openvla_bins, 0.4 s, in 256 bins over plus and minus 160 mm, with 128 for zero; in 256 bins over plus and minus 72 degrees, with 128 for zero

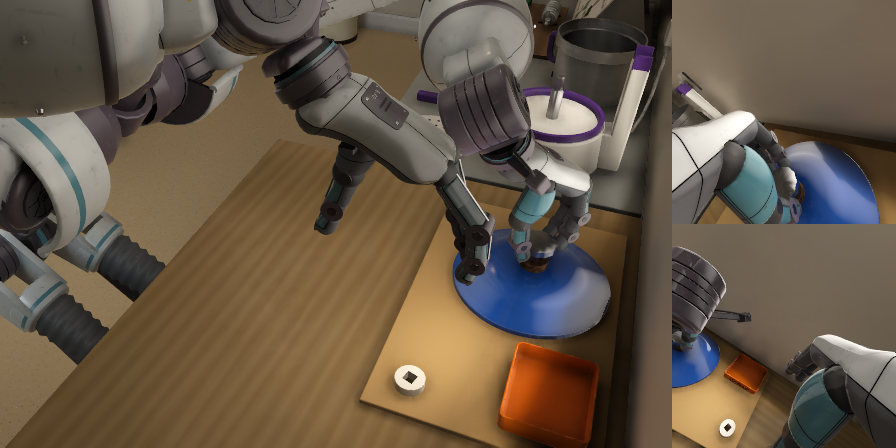R 57 12 625, 1 77 64, 93 24 -29, 119, tips 21 -14 152, 30 130 154, 6 130 155. L 279 25 895, 1 78 62, -89 29 -36, 39, tips 23 -28 153, 31 -87 154, 6 -88 154. Base. Camera 676, -1 -77 -64

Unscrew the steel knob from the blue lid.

128 128 128 128 128 128 255 128 128 128 128 128 128 128 128 128 128 128 128 128 73 84 51 128 128 128 128 128 128 128 128 128 128 128 128
